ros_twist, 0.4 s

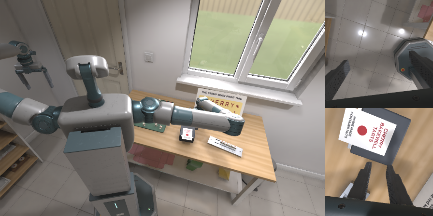R 258 -633 123, 0 -1 -100, 99 -16 0, 32. L 475 439 457, 0 0 -100, 0 -100 0, 128. Base. Camera -543 -174 1112, 72 -16 -67, -18 -98 4

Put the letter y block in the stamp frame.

right_twist: {linear: {x: 0.104, y: 0.204, z: -0.002}, angular: {x: -0.01, y: 0.01, z: 0.54}}
right_gripper: {position: 0.032}
left_twist: {linear: {x: 0.000, y: 0.000, z: 0.000}, angular: {x: 0.00, y: 0.00, z: 0.00}}
left_gripper: {position: 0.128}
cmd_vel: {linear: {x: 0.000, y: 0.000}, angular: {z: 0.000}}
